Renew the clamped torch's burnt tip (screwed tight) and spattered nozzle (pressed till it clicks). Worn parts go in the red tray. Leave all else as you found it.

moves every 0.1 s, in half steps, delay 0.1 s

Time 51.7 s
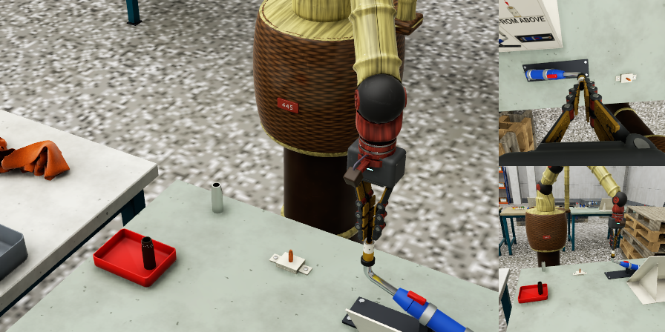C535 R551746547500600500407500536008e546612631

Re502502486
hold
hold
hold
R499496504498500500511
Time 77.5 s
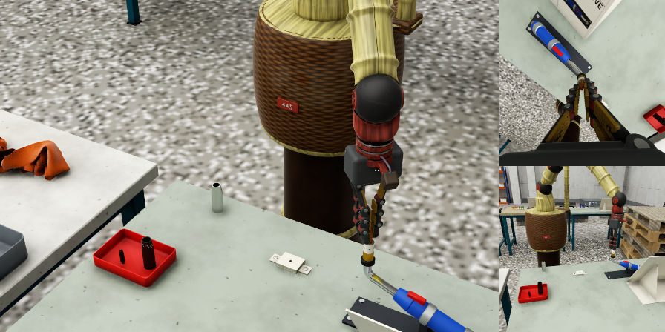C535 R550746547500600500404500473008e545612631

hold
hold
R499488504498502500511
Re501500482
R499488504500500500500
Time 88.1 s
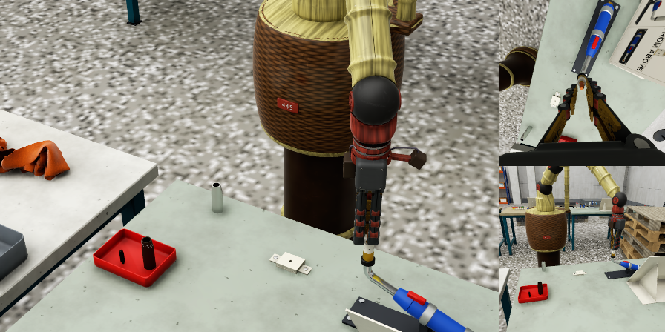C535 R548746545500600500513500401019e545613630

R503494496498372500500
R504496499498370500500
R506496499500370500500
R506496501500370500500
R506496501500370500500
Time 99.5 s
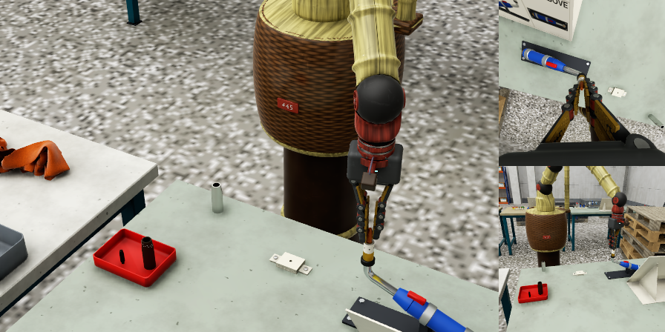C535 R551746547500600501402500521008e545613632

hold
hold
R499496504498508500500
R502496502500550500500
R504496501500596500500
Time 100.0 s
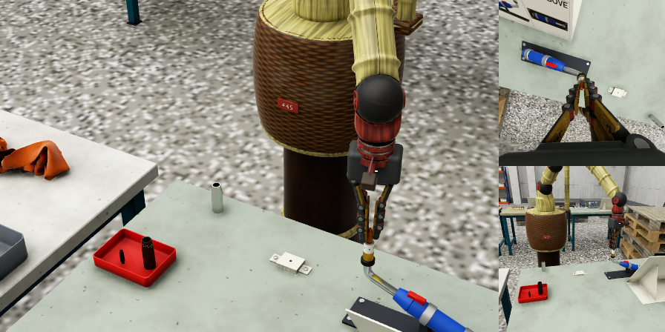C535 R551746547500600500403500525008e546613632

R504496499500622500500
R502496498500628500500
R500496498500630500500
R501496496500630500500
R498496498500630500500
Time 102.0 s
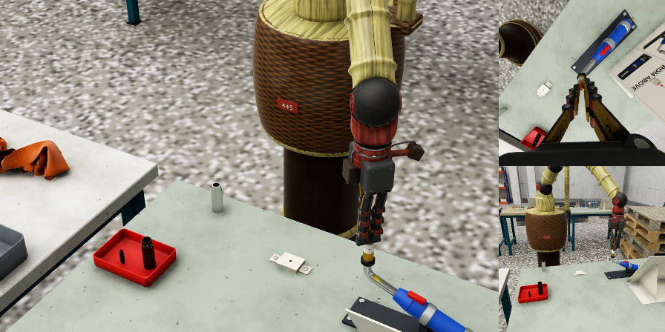C535 R548747545500600500505500400008e544614631

R502496510500630500500
R504496511500630500500
R505496509500630500500
R505496507500622500500
R503496505500580500500
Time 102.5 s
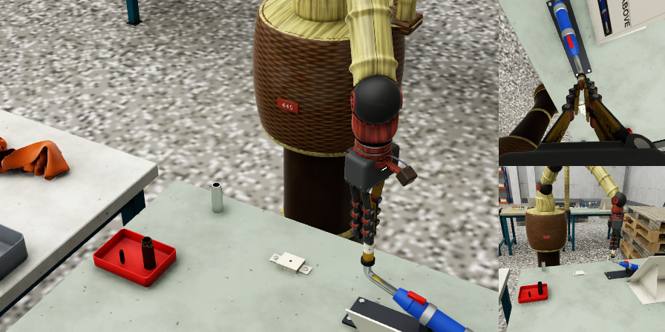C535 R549747547500600500408500460008e545613632

hold
R499496504500506500500
Re502504488
hold
hold
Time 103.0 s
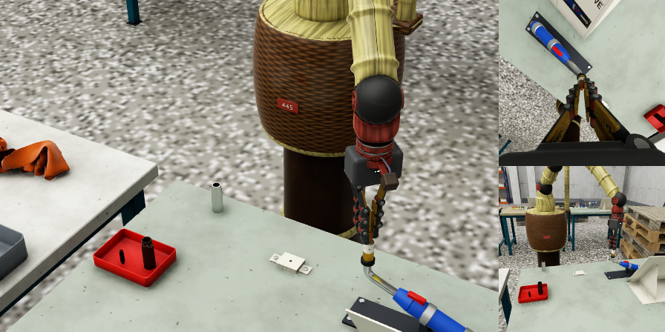C535 R550747547500600500403500474008e545613632

hold
R499496504498500500511
hold
hold
hold
hold
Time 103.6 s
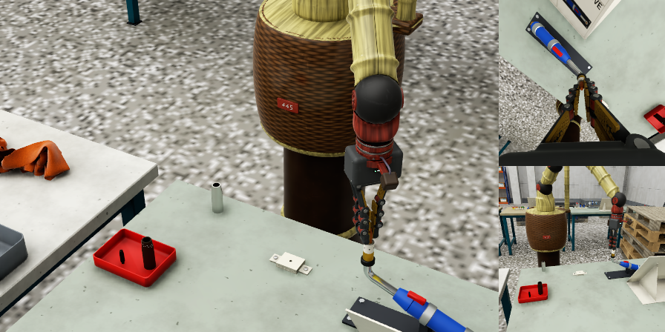C535 R550747547500600500403500474013e545613632

hold
R498496502500474500500
R496496501500426500500
R494496499500388500500
R494496499500374500500
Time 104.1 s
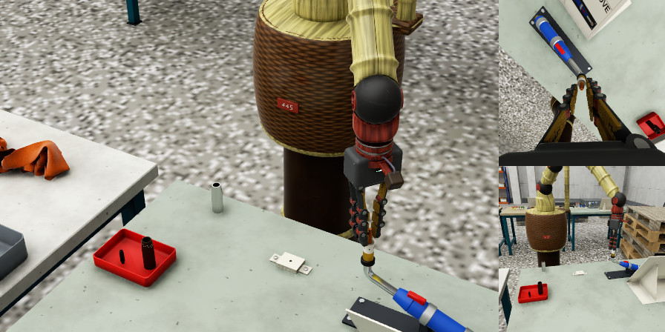C535 R549747547500600500416500445019e545613632

R494496499500372500500
R496496497500370500500
R499496496500370500500
R501496496500372500500
R501496496500372500500
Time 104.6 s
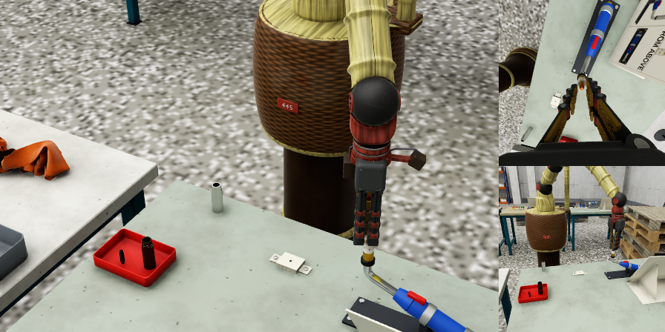C535 R549747545500600500512500401019e545614631

R502496498498372500500
R504494499498372500500
R506494501500372500500
R506494501500372502500
R506498503500372500500
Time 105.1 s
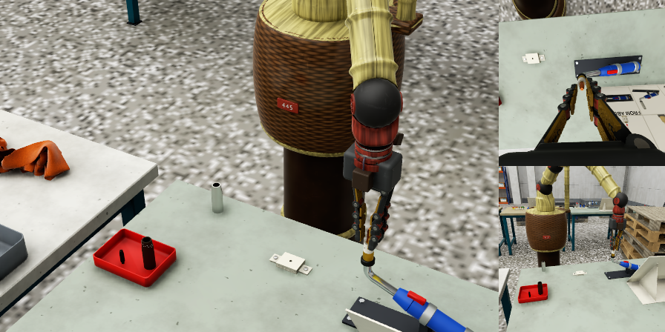C535 R550746544500600500594500466019e545615630

R506496503498398500500
R502496502500444500500
hold
hold
hold
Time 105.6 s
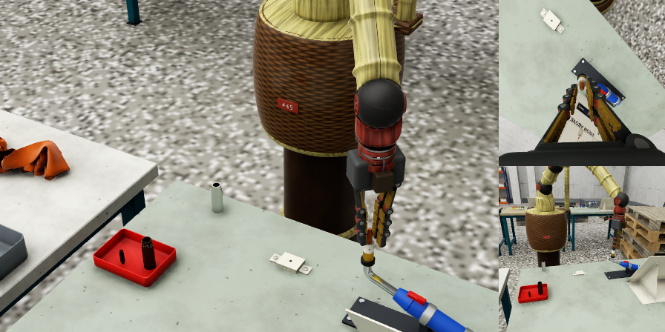C535 R550747544500600500597500523019e546615630

R499496504498500500481
hold
hold
hold
hold
hold
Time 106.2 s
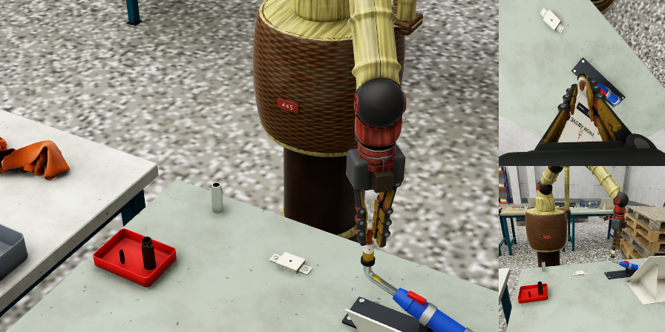C535 R550747544500600500597500523011e545615630

hold
hold
hold
hold
hold
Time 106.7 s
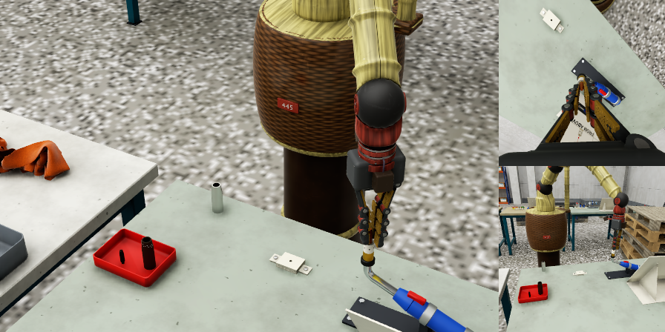C535 R551747544500600500597500523008e545615630

hold
R497496504500528500500
R495496503500574500500
R493496505500612500500
R493496505500626500500
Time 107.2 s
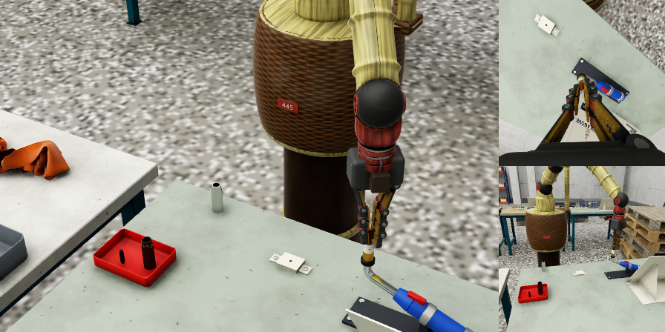C535 R550747544500600500600500491008e545615630

R493496507500628500500
R493496509500628500500
R495496509500628498500
R496496512500628500500
R496496512500628500500
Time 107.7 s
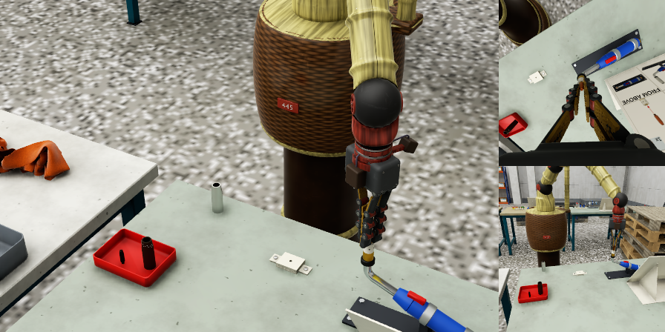C535 R549747545500600500526500404008e545614631

R498496512500628500500
R500496512500630500500
R502496510500630500500
R505496509500630500500
R507496507500630500500
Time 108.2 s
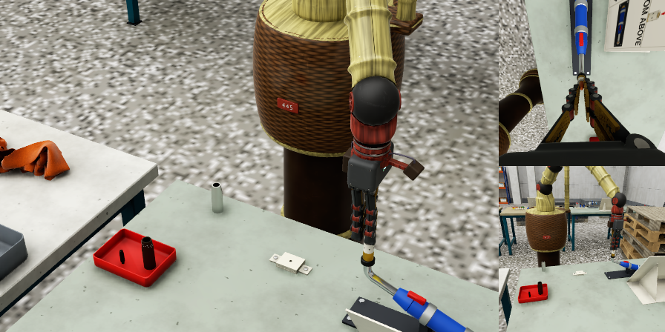C535 R549747547500600500434500425008e545613632

R505494505500604500500
R503494505500556500500
hold
hold
hold
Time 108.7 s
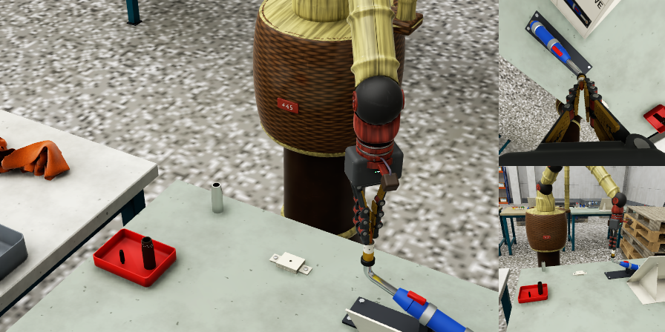C535 R550747547500600501403500474008e545613632

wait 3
R499492504
hold
hold
R499492504498500500540
R499492504498500500540
R499492504500500500540
R499492504500500498540
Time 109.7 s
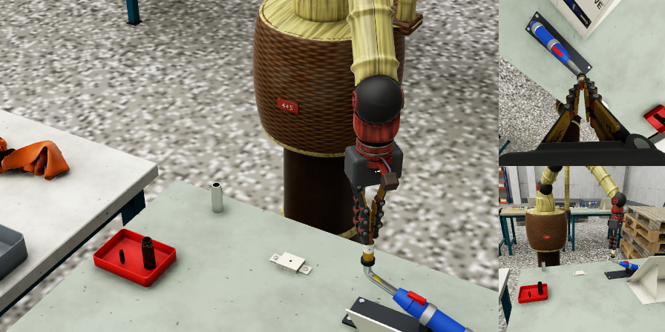C535 R550747547500600500403500474008e545613632

R499492504500500500540
R499496504500500500540
R501500504500500500538
R500498502
hold
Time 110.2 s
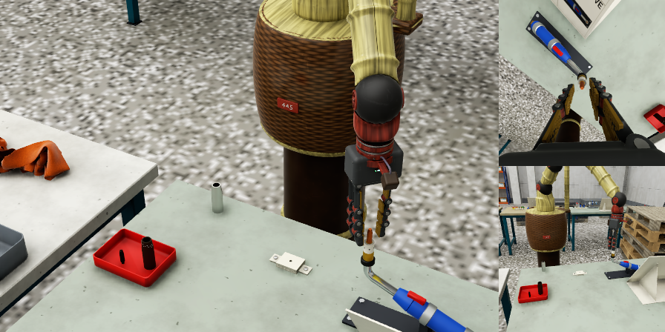C535 R550746547500600500403500474042e545613632

hold
R499496504
hold
R499484504
R499462504
R495436509498502500500
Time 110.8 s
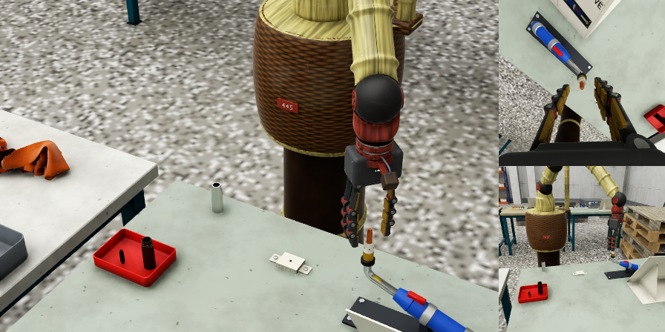C535 R550744547500600500403500474055e545611633

R482418524500504500500
R465420545500508500500
R443438568500512500500
R428470586502514500500
R421492593502516500500
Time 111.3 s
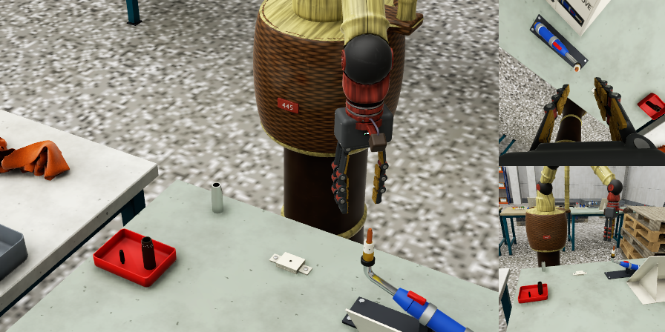C535 R540729559500600499402500481055e540596645

R421510593502516500500
R421520593502518500500
R423524591502518500500
R423526591502518500500
R423528593502518502500
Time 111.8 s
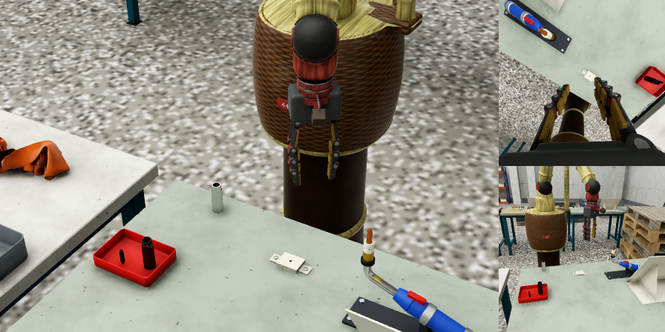C535 R522733579501600500400501495055e530590655

R423528593500520502500
R423528593500520502500
R423528591502520500500
R424532589502518500500
R424534589502518500500
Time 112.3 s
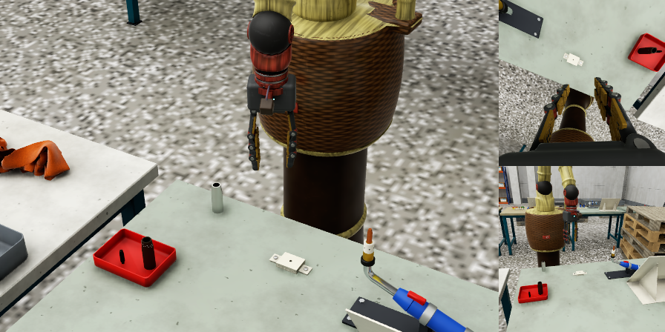C535 R503741601501600500401501512055e520588663

R424538589500518502500
R426540590500518502500
R428546588502516502500
R430552584502516502500
R438562575502514502500
